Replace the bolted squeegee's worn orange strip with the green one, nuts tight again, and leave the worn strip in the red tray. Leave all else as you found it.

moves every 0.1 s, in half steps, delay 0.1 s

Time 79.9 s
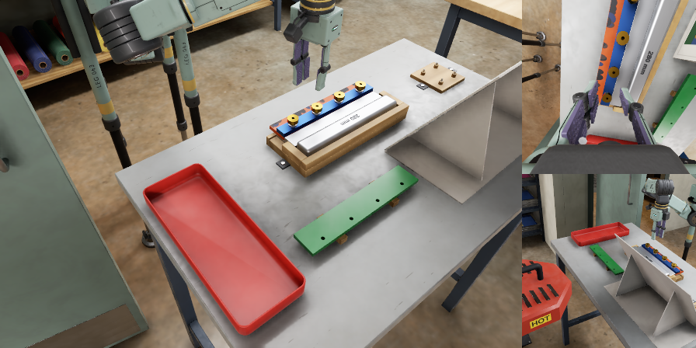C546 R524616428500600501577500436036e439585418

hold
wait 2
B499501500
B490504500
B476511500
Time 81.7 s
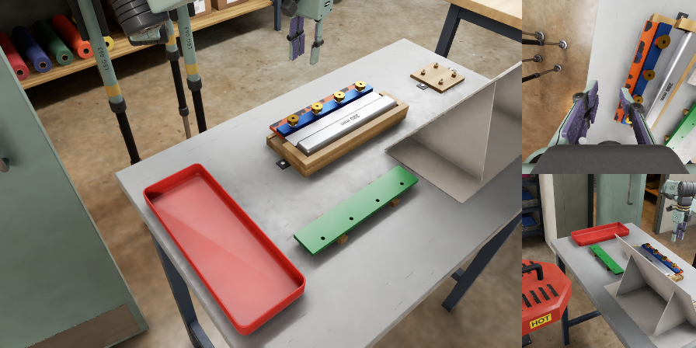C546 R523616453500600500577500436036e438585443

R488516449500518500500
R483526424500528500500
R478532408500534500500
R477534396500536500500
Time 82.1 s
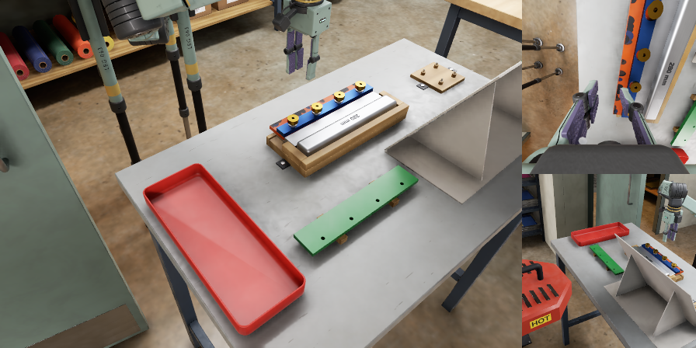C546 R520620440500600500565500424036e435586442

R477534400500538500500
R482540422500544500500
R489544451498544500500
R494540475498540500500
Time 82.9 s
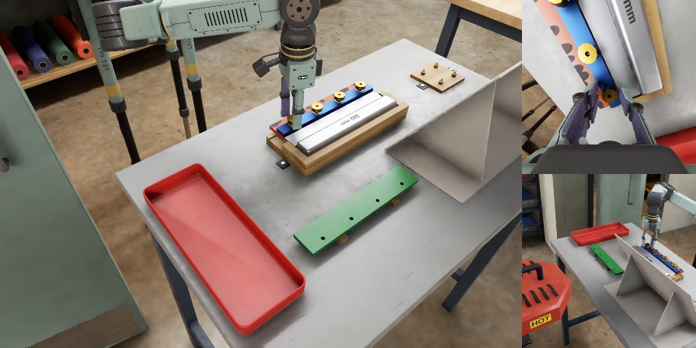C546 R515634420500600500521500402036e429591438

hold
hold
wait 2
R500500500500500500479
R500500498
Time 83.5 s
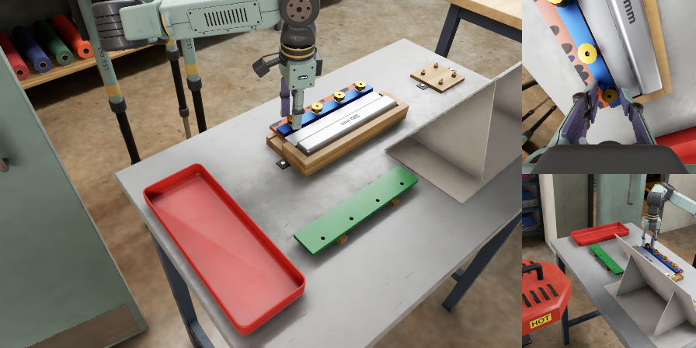C546 R515634420500600500521500402036e429592438

hold
hold
hold
R498500500500492500500
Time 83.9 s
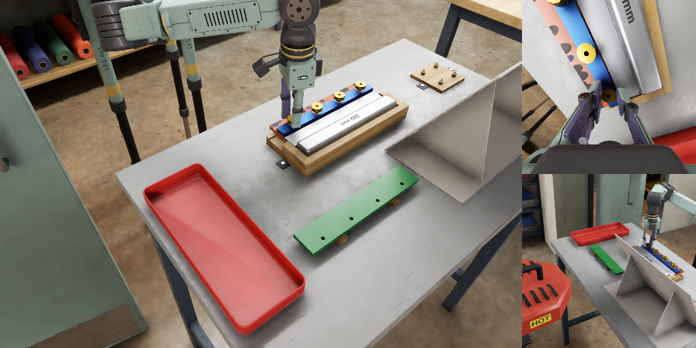C546 R515634419500600500521500402024e429592438

R498500500500452500500
R500500500500408500500e504524489
R500500500500386500500
R500500500500380500500
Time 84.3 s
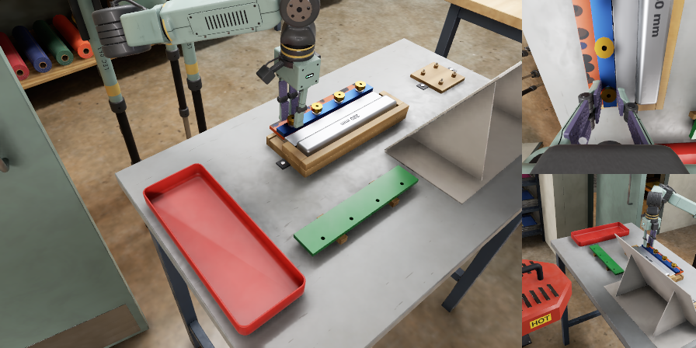C546 R515634419500600500563500422024e429594437

R500500500500384500500
R500500500500382500500
R500500500500382500500
R500500500500380498500
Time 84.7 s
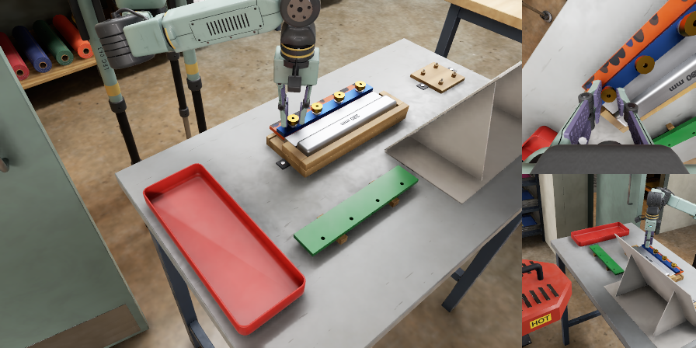C546 R515634419500600500600500500024e430598435

R500500500500380498500
R502500500500380498500e500498500
R502500500500382498500
R502500500500384498500
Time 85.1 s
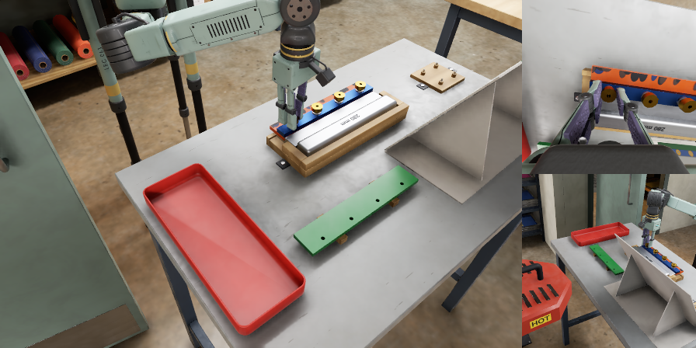C546 R515634419500600500561500579024e430600434

R502500500500382500500e498494502
R502500500500382500500
R502500502500382500500
R502500502500380500500e500502500
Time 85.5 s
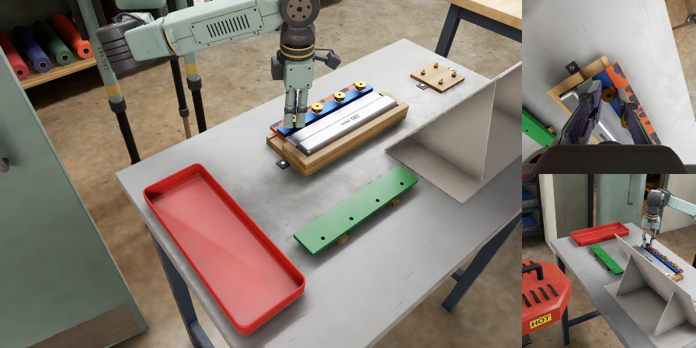C546 R515634419500600500477500597024e430600434

R502500502502382500500e497490505
R502500502502382500500
R503500504500380500500
R503500504500380500500e500498500
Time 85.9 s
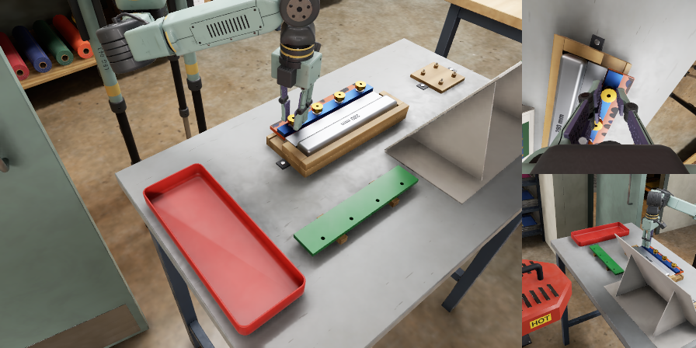C546 R515634419500600500410500543024e430600434

R501500504502382500500
R500500502502380500500e502502500
R500500502500380500500e500496502
R500500502500380500500e498492502
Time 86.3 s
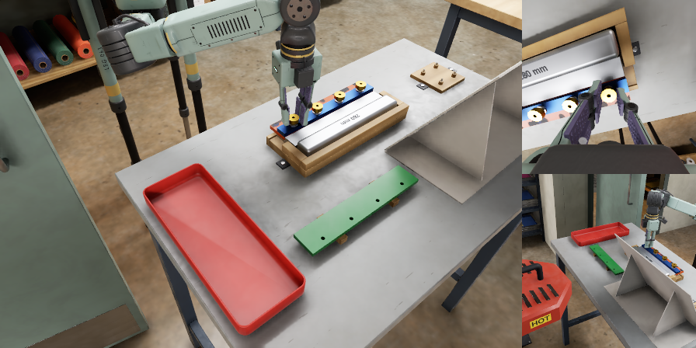C546 R515633419500600500410500457024e431601434

R500500502500380500500
R500500500500388500500
R500500500500430500500
hold
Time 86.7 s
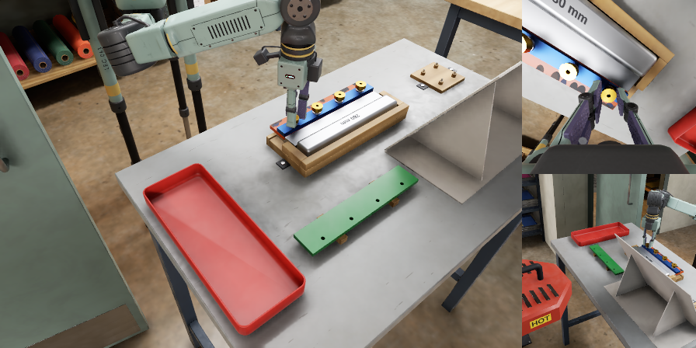C546 R515633419500600500471500404024e431601434

hold
R498500500500500500500
R498500500500500500510
R498500500500500500509
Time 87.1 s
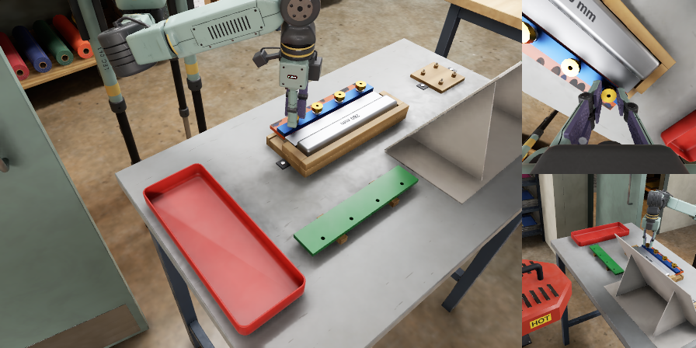C546 R515633419500600500476500403024e431602434

hold
hold
R500500500500504500500
R500500500500524500500
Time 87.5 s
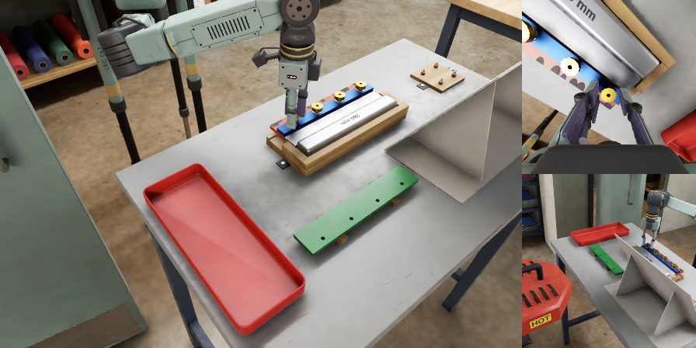C546 R515633419500600500475500403033e431602434

R500500500500548500500
R500500500500580500500
R500500500500604500500
R502500500500612500500
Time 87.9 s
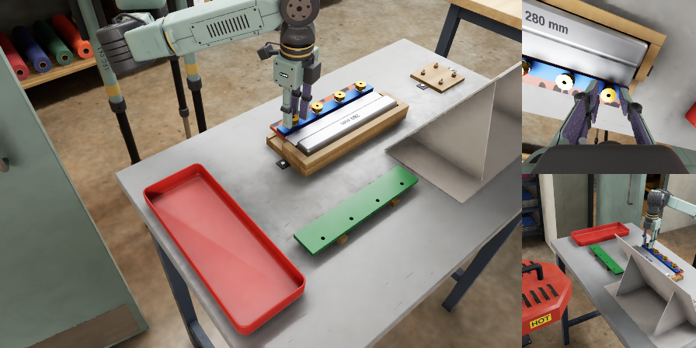C546 R515633419500600500434500425033e430600434

R500500500502616500500
R500498500502618500500
R500500500500618500500
R500500500500616500500e496472511
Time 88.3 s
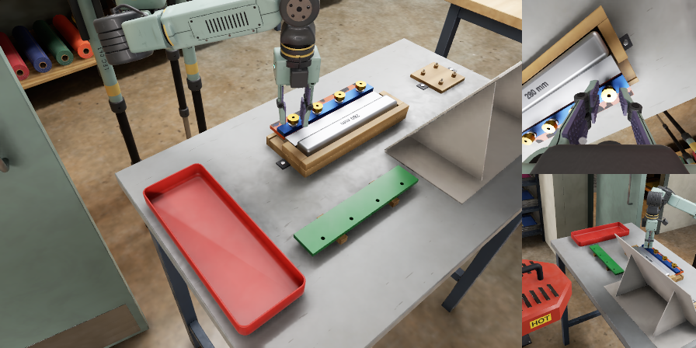C546 R515633419500600500400500503033e430597436

R500500500500614500500
R500498500500616500500
R500500500500618500500e499490504
R500500500500618500500e498496502
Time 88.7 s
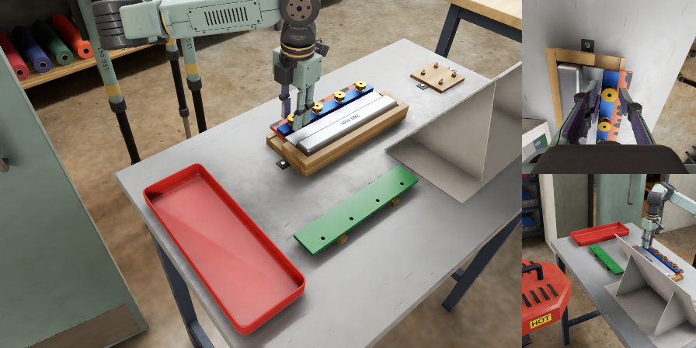C546 R515633419500600500439500579033e429591438

R500502498500618500500
R500500500500618500500e500500500
R500498500500618500500e500504498
R500500500500616500500e499508496
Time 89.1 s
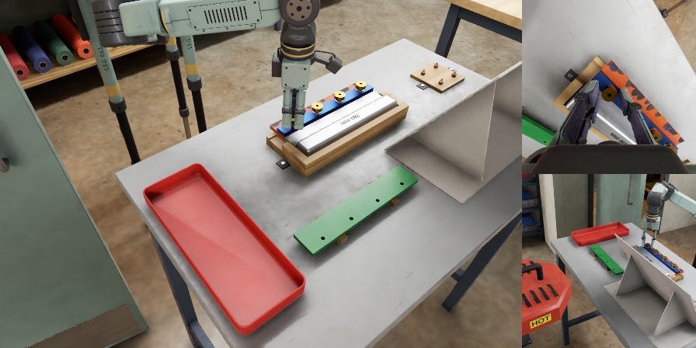C546 R515633419500600500523500597033e429590438

R500500500500616500500e498504498
R500500500500618500500
R500500500500616500500e500500500
R500498500500616500500
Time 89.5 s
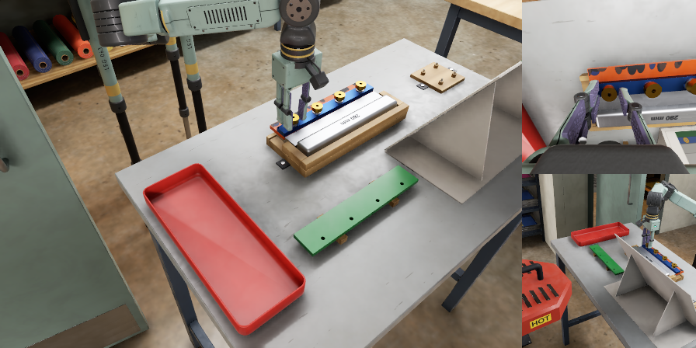C546 R515633419500600500590500543033e429590439

R500502500500618500500e500506498
R500500500500614500500e500504498
R500500500500614500500e500498500
R500500500500616500500e500500500
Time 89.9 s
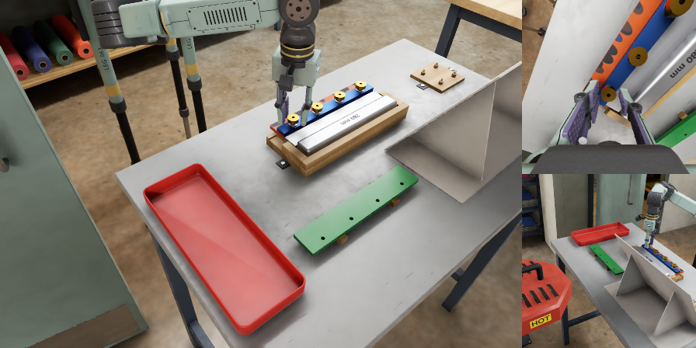C546 R515633419500600500591500458033e428591438

R500500500500616500500
R500500500500616500500
R500498500500610500500e499480510
R500500500500570500500
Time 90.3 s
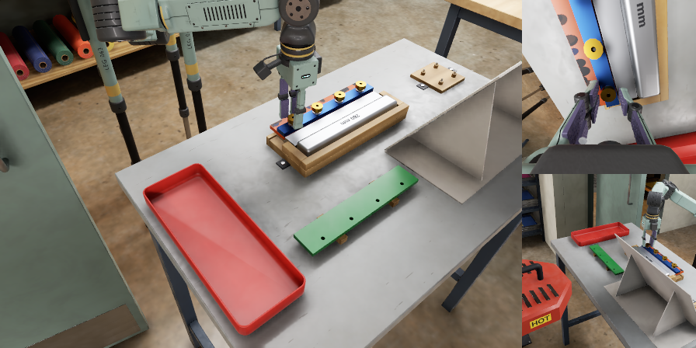C546 R515633419500600500525500403033e428588440

hold
hold
hold
R500500500500500500482
hold
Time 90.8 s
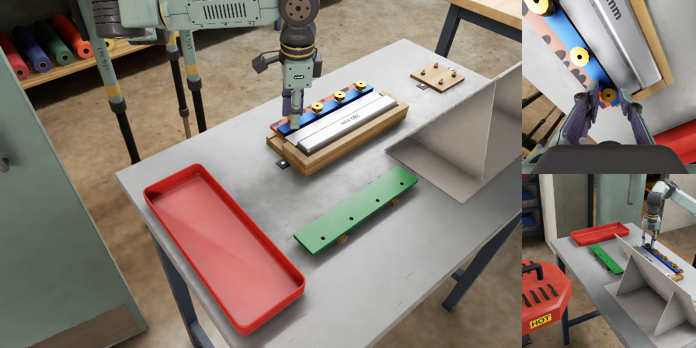C546 R515633419500600500506500400033e428587440

hold
hold
hold
hold
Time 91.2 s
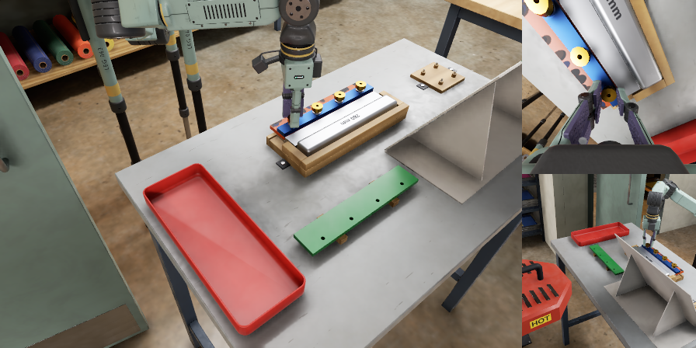C546 R515633419500600500505500400024e428587440

hold
hold
R500500500500488500500
R500500500500466500500
